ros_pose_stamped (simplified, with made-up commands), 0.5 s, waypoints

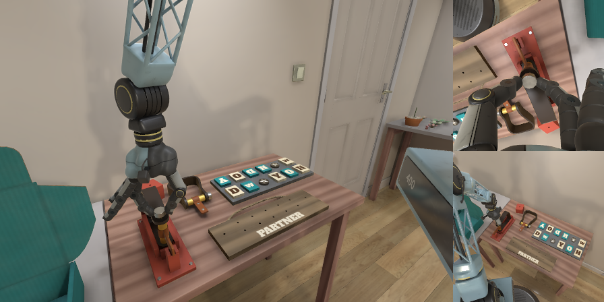R 676 -9 155, 1 0 -100, 89 45 0, 23, tips 0 -23 176, 30 115 165, 0 24 181, -30 124 158. Camera 335 353 497, 36 -85 -38, -92 -38 -2
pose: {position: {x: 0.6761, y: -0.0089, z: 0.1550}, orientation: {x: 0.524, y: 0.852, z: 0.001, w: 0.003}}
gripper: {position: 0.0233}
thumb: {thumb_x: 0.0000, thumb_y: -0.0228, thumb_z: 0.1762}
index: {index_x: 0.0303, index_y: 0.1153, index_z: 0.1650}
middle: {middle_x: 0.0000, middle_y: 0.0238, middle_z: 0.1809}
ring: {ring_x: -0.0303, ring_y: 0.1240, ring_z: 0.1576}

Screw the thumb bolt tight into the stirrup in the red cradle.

pose: {position: {x: 0.6764, y: -0.0096, z: 0.1543}, orientation: {x: 0.719, y: 0.695, z: 0.002, w: 0.001}}
gripper: {position: 0.0083}
thumb: {thumb_x: 0.0000, thumb_y: -0.0081, thumb_z: 0.1708}
index: {index_x: 0.0303, index_y: 0.1204, index_z: 0.1606}
middle: {middle_x: 0.0000, middle_y: 0.0110, middle_z: 0.1777}
ring: {ring_x: -0.0303, ring_y: 0.1274, ring_z: 0.1541}
